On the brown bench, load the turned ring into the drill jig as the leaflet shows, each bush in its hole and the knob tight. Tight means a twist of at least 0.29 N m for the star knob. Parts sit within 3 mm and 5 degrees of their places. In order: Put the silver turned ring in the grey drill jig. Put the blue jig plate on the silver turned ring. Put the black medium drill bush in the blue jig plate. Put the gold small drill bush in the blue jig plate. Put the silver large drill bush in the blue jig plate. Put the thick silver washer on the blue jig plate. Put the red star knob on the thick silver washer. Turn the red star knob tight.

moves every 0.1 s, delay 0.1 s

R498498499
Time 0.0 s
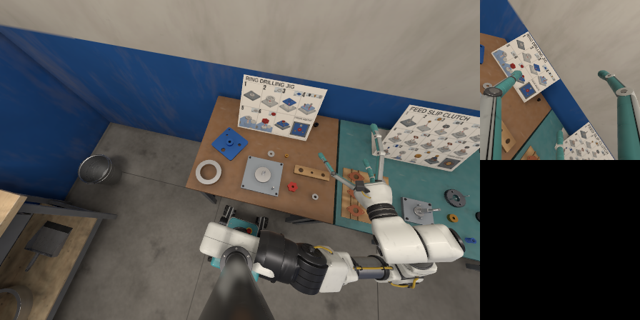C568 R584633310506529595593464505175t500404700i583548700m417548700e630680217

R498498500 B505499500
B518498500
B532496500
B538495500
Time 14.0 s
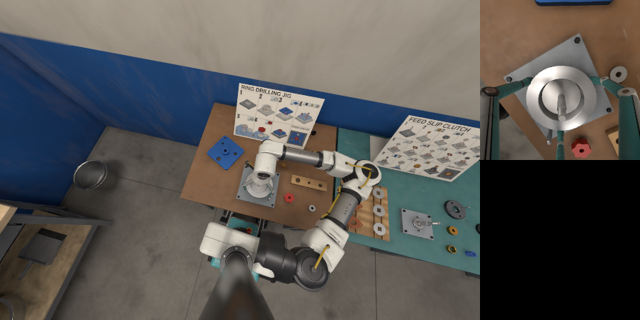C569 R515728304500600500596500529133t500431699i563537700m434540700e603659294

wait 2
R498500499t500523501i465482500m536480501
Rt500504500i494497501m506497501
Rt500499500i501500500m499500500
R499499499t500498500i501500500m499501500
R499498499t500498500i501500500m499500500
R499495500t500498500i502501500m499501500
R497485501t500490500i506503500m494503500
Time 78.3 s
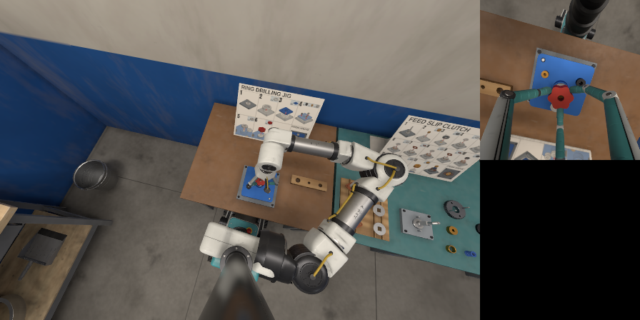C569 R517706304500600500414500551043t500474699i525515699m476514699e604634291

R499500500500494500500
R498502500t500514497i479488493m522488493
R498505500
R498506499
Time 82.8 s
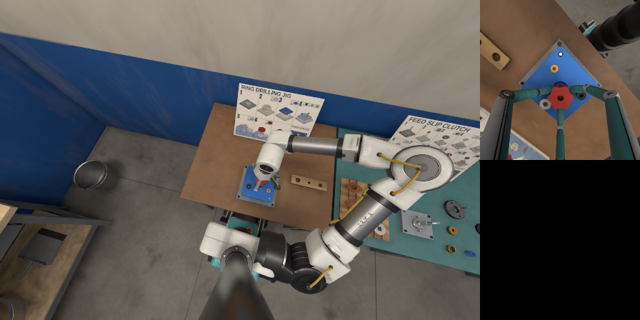C569 R517709304500600500400500499047t500471699i527515699m475516699e593598281

R498499499500452500500t500494500i504503500m495502500
R498499499500433500500t500490500i506503500m494503500
R498499499500424500500t500492500m495503500
R499499499500421499500t500497500m497502500e513526508
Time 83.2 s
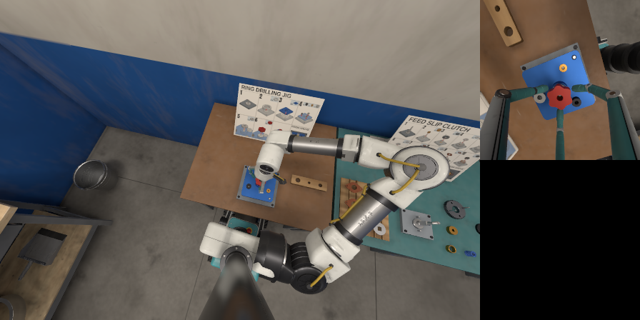C569 R517709304500600500413500450060t500463699i531518699m469518699e595602283

R499499500500421499500
R499499500500421499500i501500501e510524507
R499500500500420500500e510523505
R499500499500420500500
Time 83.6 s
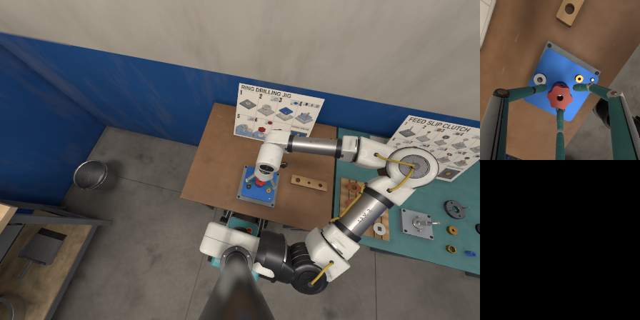C569 R517709304500600500484500401063t500462699i533519699m467519699e599610286

R498499499500420500500
R498499499500420500500e509521504
R499499500500420500500
R499499499500420500500
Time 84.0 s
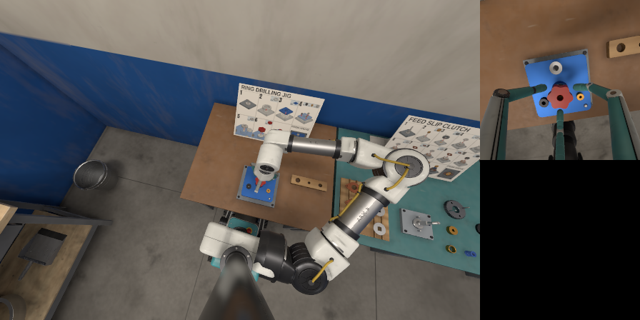C569 R517709304500600500567500425064t500462699i534519700m467519699e601617288

R499499499500420500500e507518502
R498500499500420500500
R498500499500420500500
R498499499500420500500e507518502
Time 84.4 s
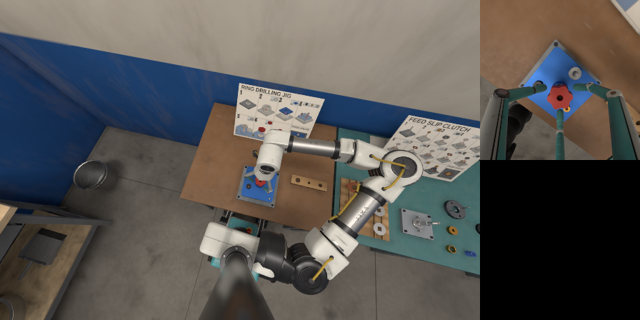C569 R517709304500600500600500505064t500462699i534519700m467519699e602622289

R499499499500420500500
R499499500500420500500
R499499500500421500500e503515501
R499499500500421500500
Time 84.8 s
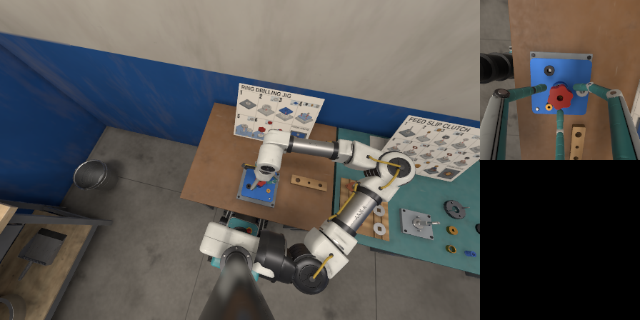C569 R517709304500600500559500581064t500462699i534519700m467519699e603628290

R499499499500420500500
R498500499500420500500e503514501
R499500499500420500500
R498499499500420500500
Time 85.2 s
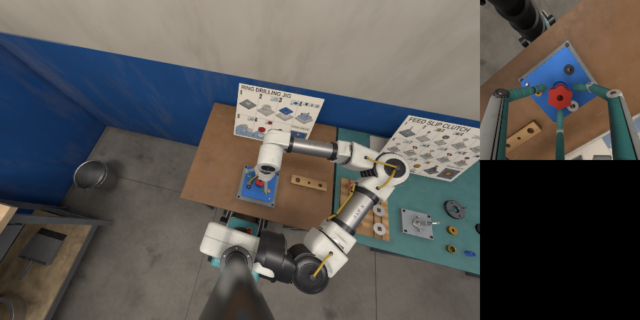C569 R517709304500600500474500597064t500462699i534519700m467519699e604633291

R499499499500424500500t500502501i497499500m502499501
R499499499500445500500t500508501i492496500m507496501e501509500
Rt500512500i489494500m510494500
R498499500501488499500t500513500i489494500m511493500
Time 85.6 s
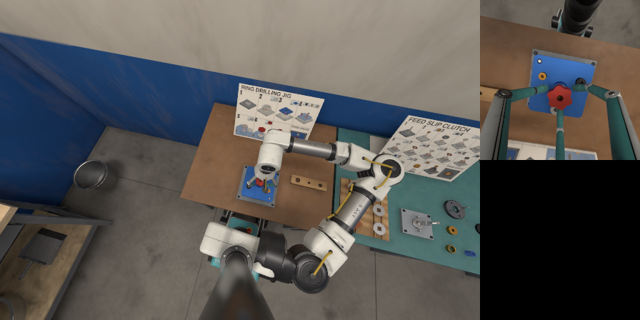C569 R517709304500600500415500552053t500467700i529517700m471517700e604638292

R498499499t500503499i496497499m504498499
Rt500510497i489492496m514493496
R499500500500500500500t500517494i480487492m522489492
Rt500520494i477486492m525487491
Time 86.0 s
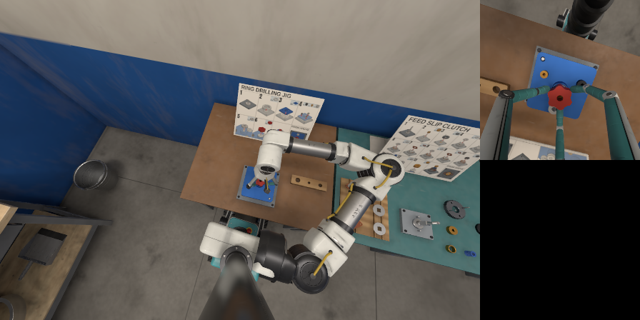C569 R517709304500600500412500547049t500469700i526516700m473515700e604637292

Rm524487492
Rt500518495
R498498499500513500500
R498498499500537500500
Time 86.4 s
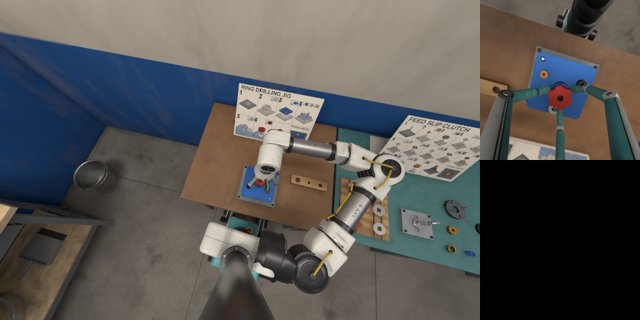C569 R517709304500600500412500548047t500470699i526515699m474516699e604637292

R498499499500559500500e502491496
R498499499500573500500
R498499499500578500500
R498499499500579500500e502487496
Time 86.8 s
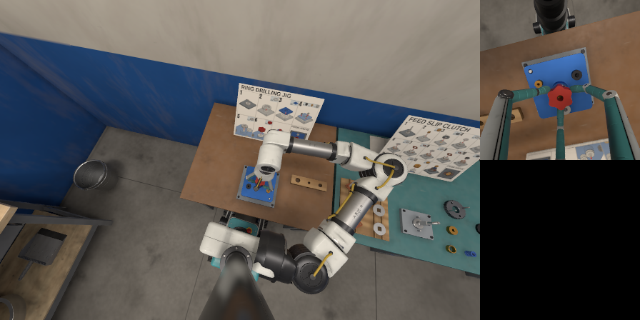C569 R517709304500600500456500590047t500470699i527515699m474516699e604635292

R498499500500580500500
R498499500500580500500e501484494
R498499500500580500500i476488492m522485492
R498499500500580500500
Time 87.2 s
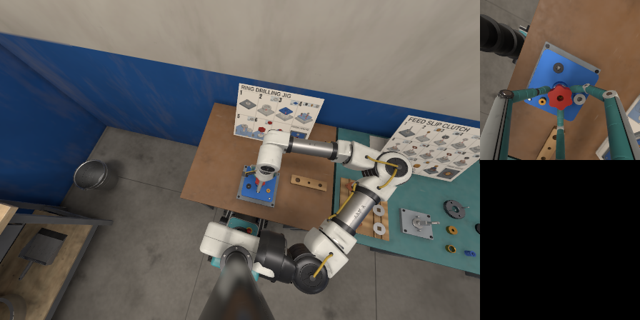C569 R517709304500600500542500591047t500470699i527515699m474516699e603630291

R499498500500580500500e500486494
R499498499500580500500
R499498499500580500500e500484493
R499499499500580500500
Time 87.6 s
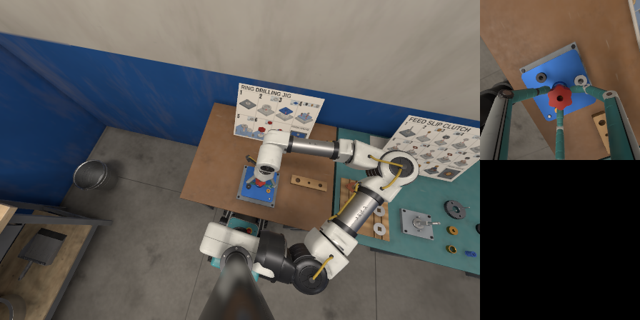C569 R517709304500600500597500524047t500470699i526515699m474515699e603625290

R499499499500580500500e499483493
R499499499500580500500
R499499499500580500500e498481492
R498499499500580500500
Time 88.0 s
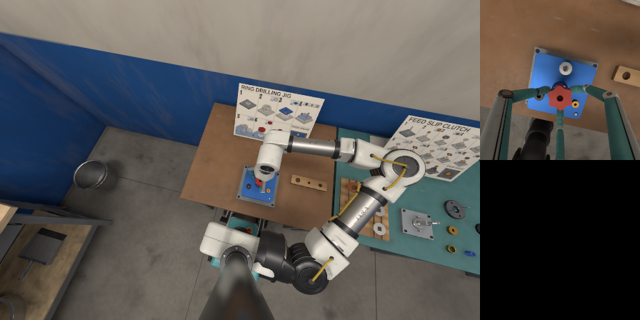C569 R517709304500600500580500440047t500470699i526515699m474515699e602620288

R499498499500580500500
R499498499500580500500e496479491
R499499499500580500500
R498499499500580500500
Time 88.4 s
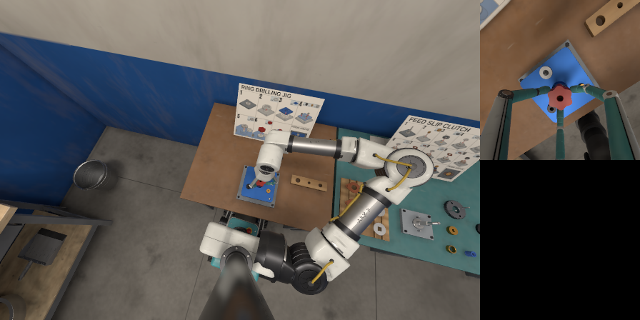C569 R517709304500600500504500400047t500470699i526515699m474516699e600614286

R498499499500580500500
R499499499500580500500e491478491
R498498499500580500500
R498498499500580500500
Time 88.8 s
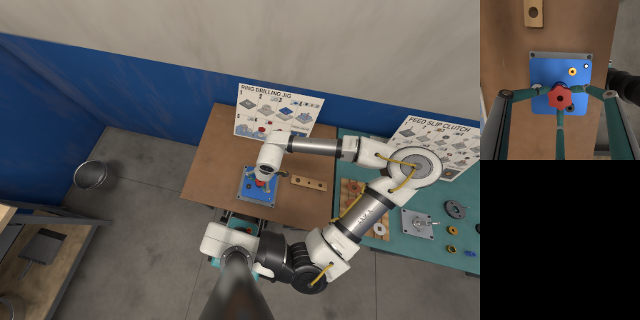C569 R517709304500600500425500434047t500470699i526515699m474515699e597607284

R498498499500567500500t500509498i488494497m511493497
R499498499500543500500t500501500i500501500m500501500
Rt500499500i501501500m499501500
Rt500499500i501501500m499501500
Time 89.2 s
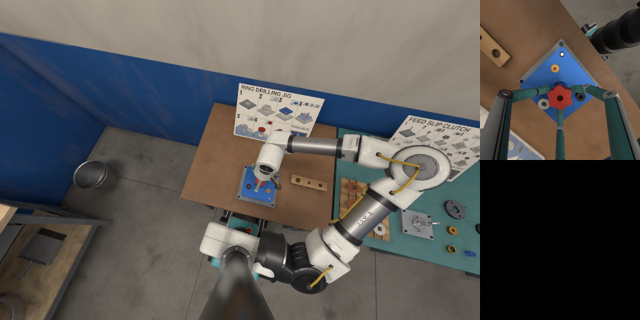C569 R517709304500600500400500496050t500469699i528515699m473516699e594600282

R499499499500488500500t500498500i501501500m499500500e502504500
R499499500500463499500t500498500i502501500m498501500
R498500500500440499500t500494500i505503500m494503500
R498500500500427500500t500495500e513526508
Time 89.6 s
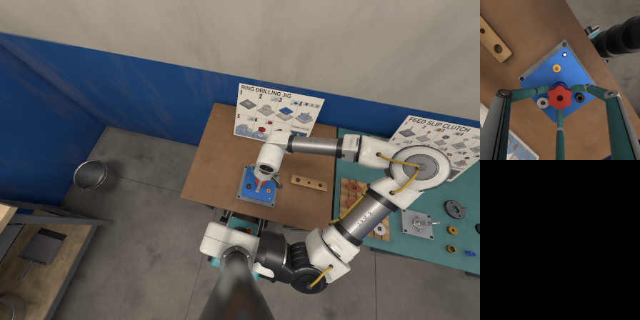C569 R517709304500600500402500478055t500466699i529517699m471517700e594600282

R499500500500422500500m497502500
R499499499500421500500m499500500
R499499499500420500500e512523505
R499499499500420500500
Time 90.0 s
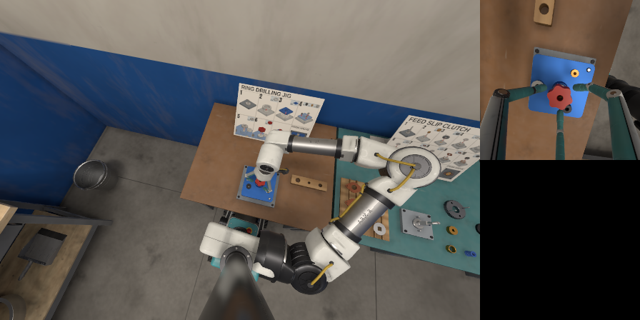C569 R517709304500600500453500412064t500462699i533519699m467520699e598608285

R499499500500419500500
R499499500501419500500e509522504
R499499500500419500500
R498499499500420500500
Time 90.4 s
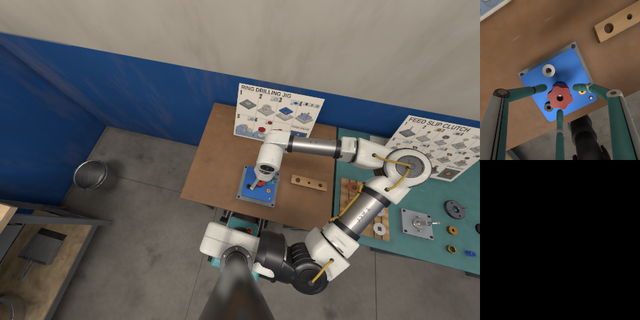C569 R517709304500600500540500408064t500462699i533519699m466519699e601615287

R498499499500420500500e507519503
R499499499500420500500
R499499499501419500500
R499499499500419500500e506518502
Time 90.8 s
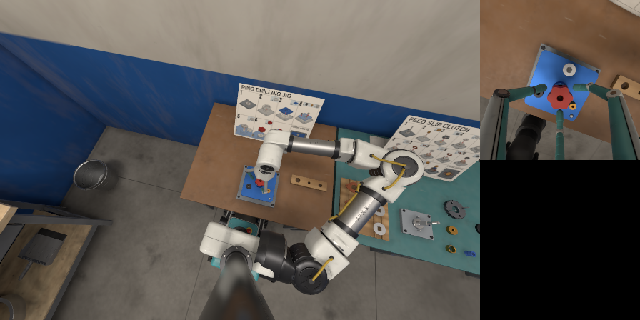C569 R517709304500600500597500474064t500462699i533519699m466519699e602621289

R498499499500419500500
R499499500500420500500
R498499499500420500500e504517502
R499500499500420500500
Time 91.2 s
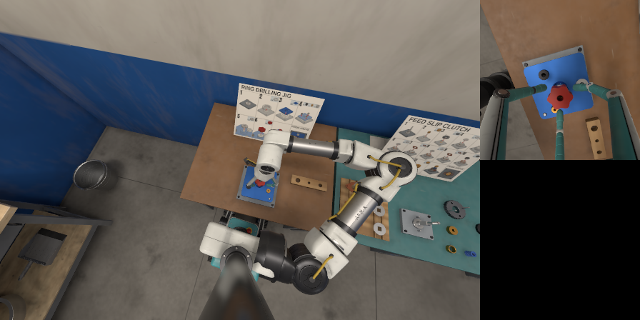C569 R517709304500600500580500560064t500462699i533519699m466519699e603627290

R499500499500419500500e504514501
R499499499500419500500
R499499500500419500500
R499499499500420500500e502514501
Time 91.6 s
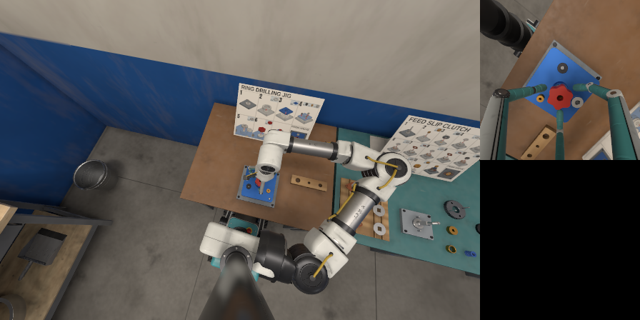C569 R517709304500600500503500600064t500462699i533519699m466519699e604632291

R498500500500420500500
R498499499500420500500
R498499499500433500500t500505500i495497500m505497500e502509500
R499499499500457500500t500511500i490495500m510495500
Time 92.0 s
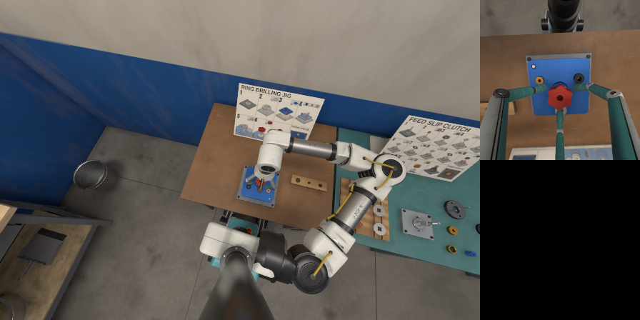C569 R517709304500600500424500565064t500462699i533519699m466519699e604636292

R499499500t500511500i490494500m510494500
Rt500511500i490494500m511494500
Rt500502500i497498499m504498499
Rt500508497i488493496m512493496
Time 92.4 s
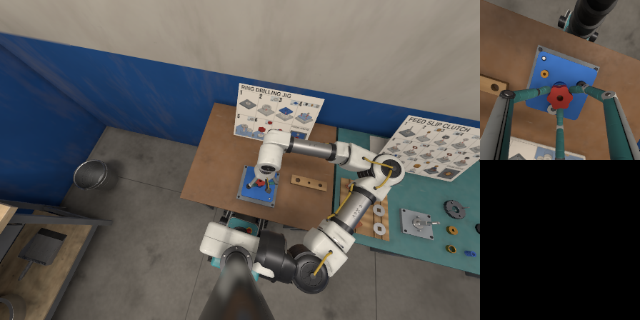C569 R517709304500600499410500543045t500471700i525515700m475515700e604637292

Rt500515495i480488492m520488492
Rt500517495i478487492m522488492
R499499499501504499500
R499499499501525499500
R498499499500549499500
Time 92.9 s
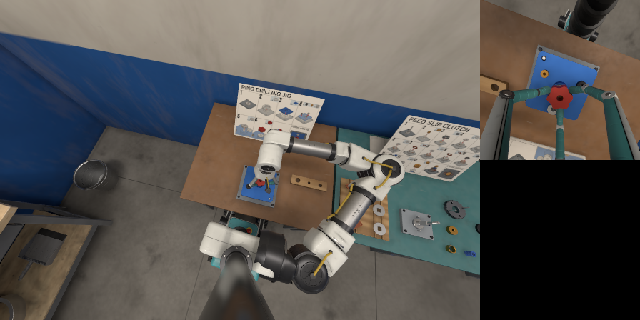C569 R517709304500600500410500544043t500472699i524514699m476514699e604637292

R498499499500568500500m520487493
R499499499500576500500e503490495
R499499499500579500500
R499499499500580500500e503485494
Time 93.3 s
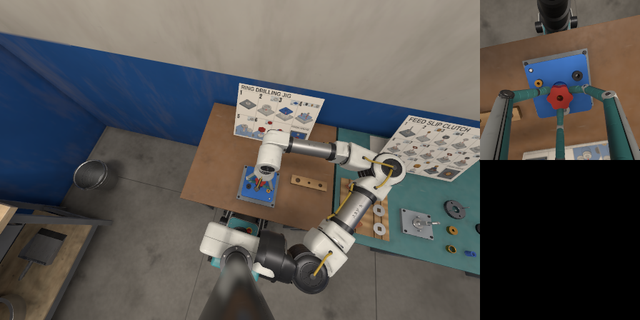C569 R517710304500600500452500588043t500472699i524513699m476514699e604635292

R499499499500581500500
R498499499500581500500
R498499499500581500500e501485494
R498499499500581500500
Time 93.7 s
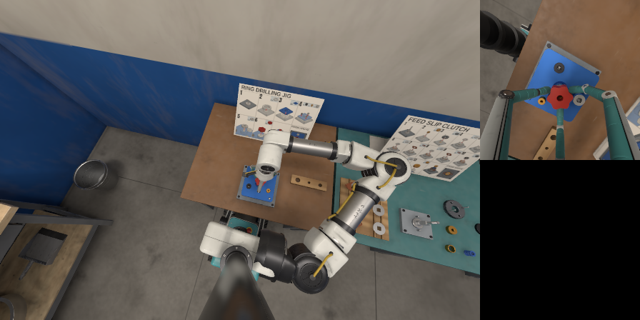C569 R517710304500600500539500592043t500472699i524514699m476514699e604631291

R499499499500581500500
R498499499500581500500e500485494
R499499499500581500500
R498499499500580499500
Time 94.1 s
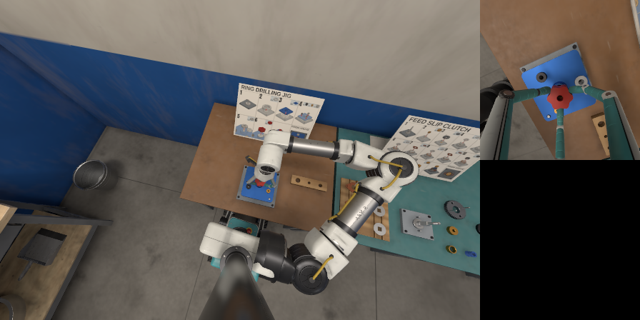C569 R517709304500600500596500527043t500472699i524514699m476514699e603625289

R498499499500580500500e498483494
R498499500500580500500
R499499499500581500500
R499499499500581500500i477489493m519486493e497481492
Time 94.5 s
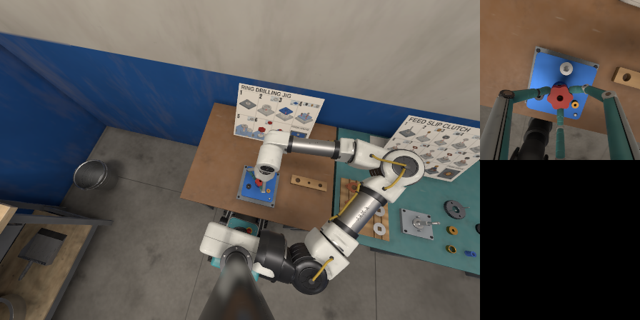C569 R517710304500600500581500442043t500472699i524514699m476515699e602620288

R499499500500581500500
R498499499500581500500
R498499499500581500500e495480492
R498499499500581500500
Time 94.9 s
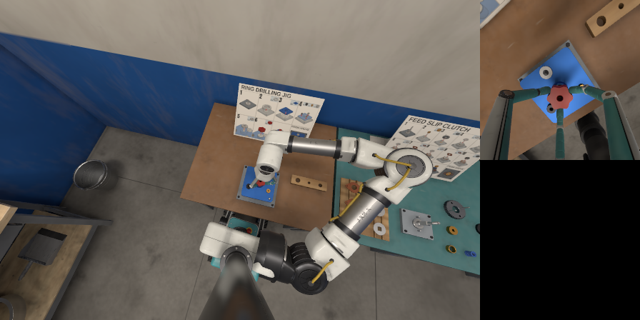C569 R517710304500600500505500400043t500472699i524514699m476514699e600613287

R498499499500581500500
R498499500500581500500e492477491
R498499500500580500500
R498499500500576500500t500512497i483491495m515490495
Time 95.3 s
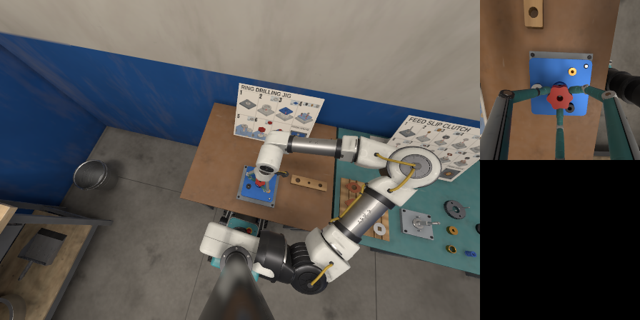C569 R517710304500600500425500434043t500472699i524514699m476514699e597606284

R499499499500555500500t500504499i494497499m505497499
R499499500500531500500t500499500i501500500m499500500
Rt500499500i501501500m499501500
R499499500500500500500t500498500i501501500m498500500
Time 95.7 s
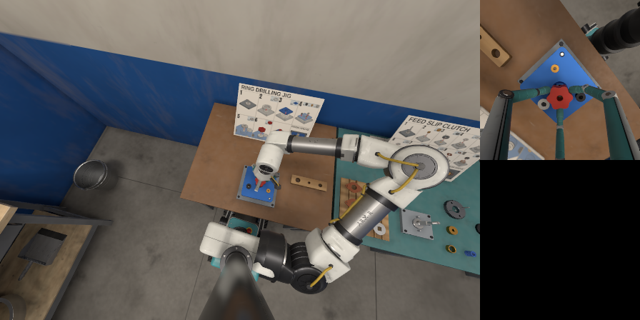C569 R517710304500600500400500496045t500471699i525514699m475515699e594600283

R499499499500477500500t500498500i501502500m498501500
R498499499500452500500t500495500i505504500m495503500e510514503
R499499499500433500500t500494501i507504500m494504500
R499499499500425500500t500495501m495503500
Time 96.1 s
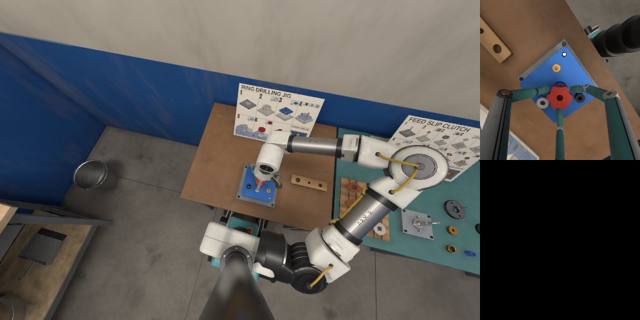C569 R517710304500600500402500479052t500468699i528516699m472516699e595602283

R499499500501422500500t500497500
R499499500501421500500t500498500e510525506
R498500500501421500500
R498499499500421499500
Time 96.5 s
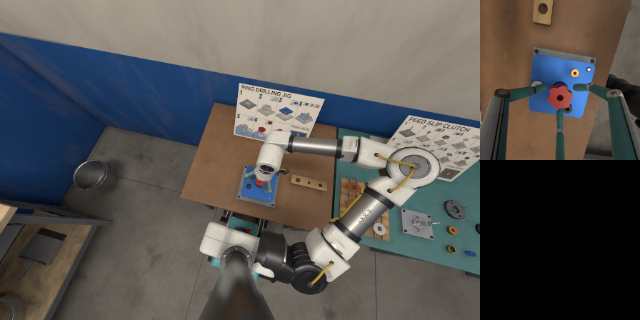C569 R517710304500600500452500412063t500462699i533519699m467519699e599610285

R499499499500421499500e508521505
R499499499500421500500
R499499499500421500500e509518502
R499500499500420500500
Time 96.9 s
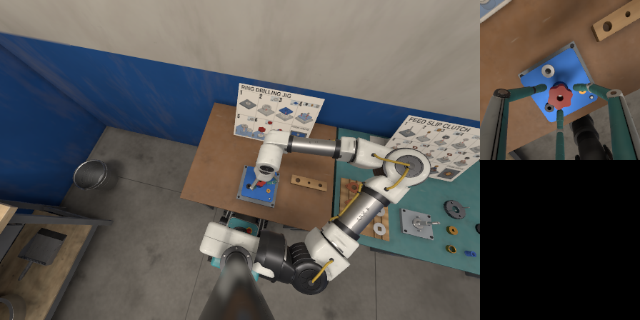C569 R517710304500600500537500407063t500461699i533519699m467519699e601616288

R499499499500420500500
R498499500500420500500e506519503
R498499500500421500500
R498499499500421500500e505516502
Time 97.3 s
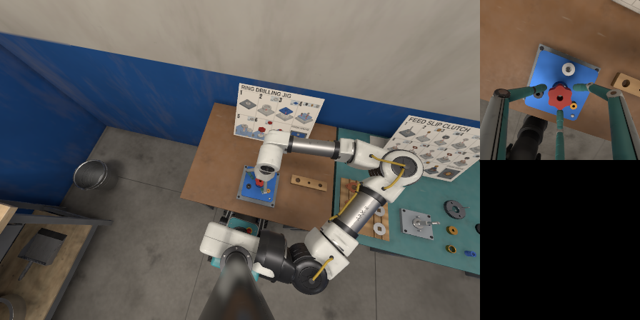C569 R517710304500600500595500470063t500461699i533519699m467519699e602623289

R499500499500421500500
R499499499500421500500e506516501
R499499499500420500500
R498499499500420500500e505513501
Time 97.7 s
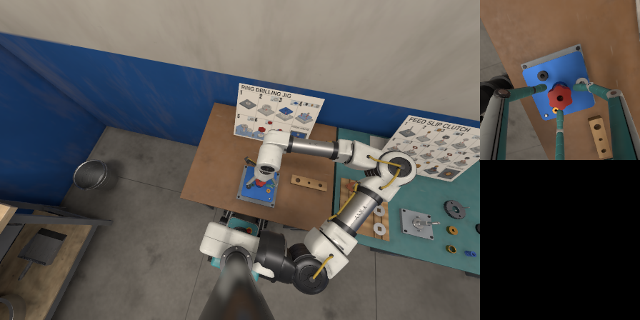C569 R517710304500600500584500555063t500461699i533519699m467519699e603628290

R498500499500420500500
R499500500500421500500
R499499500500421500500e504513500
R499499500500425500500t500503500i498499500m502499500
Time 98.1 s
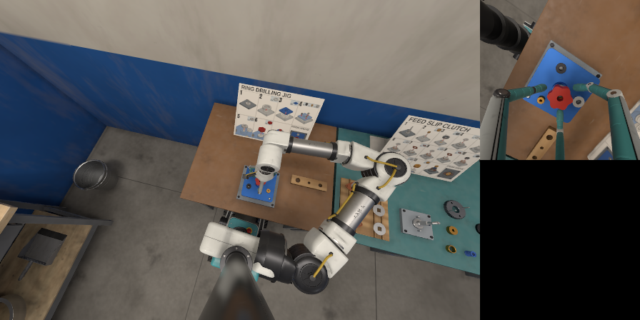C569 R517710304500600500510500599063t500461699i533519699m467519699e604632291

R498499499500445500500t500508500i493496500m507496500
Rt500512500i490494500m510494500
Rt500512500i490494500m510494500
Rt500506500i495497500m505497500
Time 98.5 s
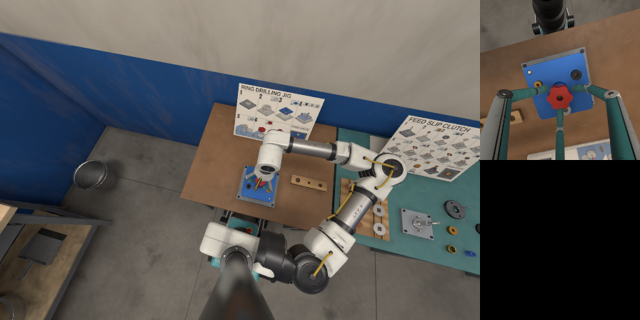C569 R517710304500600500446500584049t500469700i527516699m473516699e604636292

Rt500506498i493496498m508495498
Rt500512496i485491495m517490494
Rt500517494i479487492m523487491
hold
R499499499500513500500
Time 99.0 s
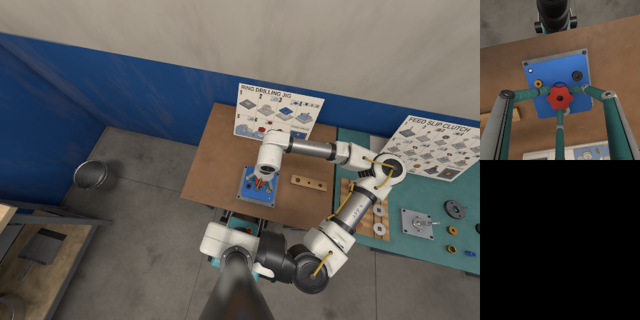C569 R517710304500600500444500583043t500472699i524514699m476514699e604636292

R499498499500537500500m522488493
R499498499500559500500m521487493e501491496
R498498499500572499500
R498499499500577499500
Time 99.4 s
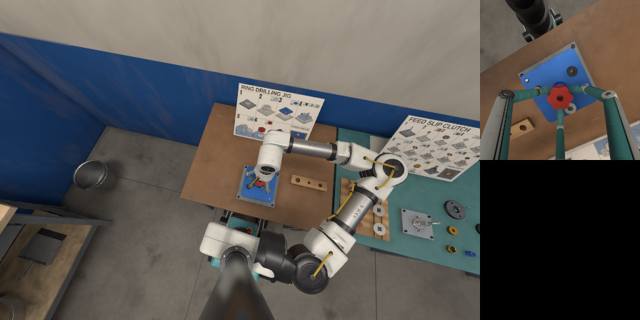C569 R517710304500600500481500598043t500472699i525513699m476515699e604634291

R498499499500579500500e500487495
R499499499500579500500
R499499499500579500500e501483493
R499499499500580500500i478489493m520486493
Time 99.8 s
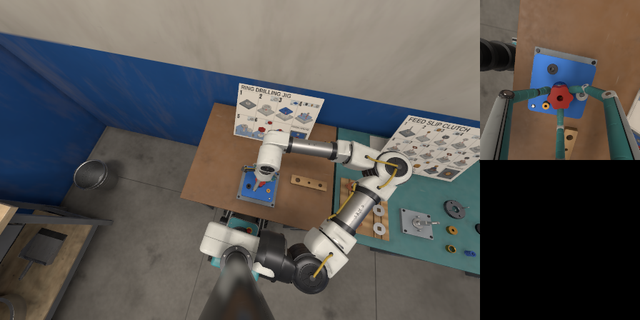C569 R517711304500600500563500578043t500472698i525513699m476515699e603631291

R499498500500580500500
R498498500500580500500e501486494
R499498499500580500500
R498499499500580500500e498484494
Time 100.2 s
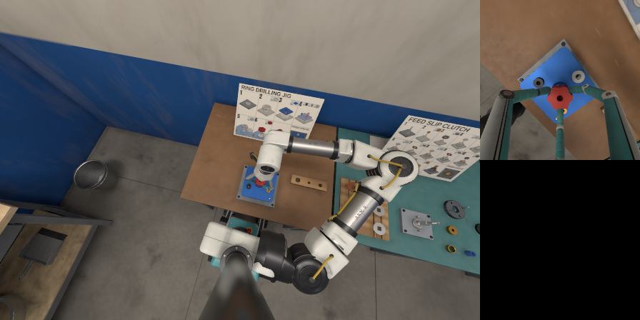C569 R517710304500600500600500500043t500472698i524514699m476515699e603625290

R499499499500579500500
R498499499500579500500e499482493
R499498499500579500500
R499498499500580500500
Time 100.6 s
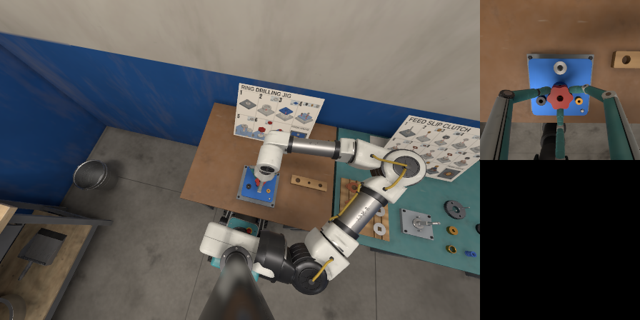C569 R517710304500600500564500423043t500472698i524514699m476514699e602620288

R498499499500580500500e496481493
R498499499500580500500
R498499499500579500500
R498498499500579500500e494480492
